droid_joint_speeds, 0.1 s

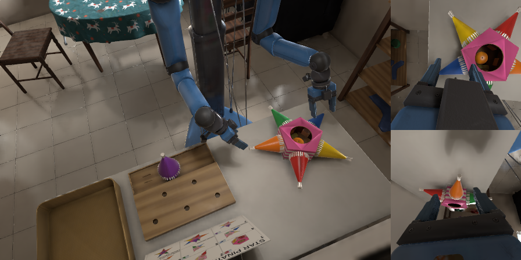R joints -1 -8 109 34 -89 -90, 426 -85 167, 17 56 -81, -98 -1 -21, 80. L joints 13 -12 119 1 -80 -20, 451 292 179, 45 7 -89, -10 -99 -13, 70. Torso joints 779. Base. Camera 900 -361 1094, -53 11 -84, 35 93 -10

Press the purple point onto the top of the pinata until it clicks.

[0.27, -0.01, 0.67, -0.76, -0.76, -0.66, 0.15, 0.27, -0.41, 0.30, -0.18, 0.29, -0.08, 0.26, 0.000, 0.000, 0.000, 0.00]
